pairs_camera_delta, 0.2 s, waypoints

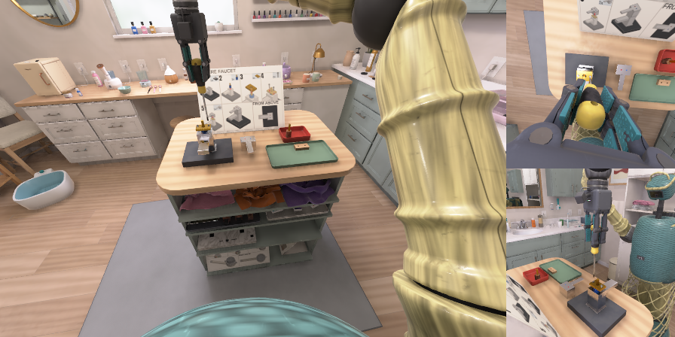R -172 -303 577, 2 76 65, 100 3 -6, 31. Base. Camera 463, -2 -76 -65

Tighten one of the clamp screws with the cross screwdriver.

position x=+0 y=+0 z=+0 rotation rx=-0.8 ry=-20.3 rz=-17.6 grip=-10 | base forward=+0 left=+0 turn_left=+0.0
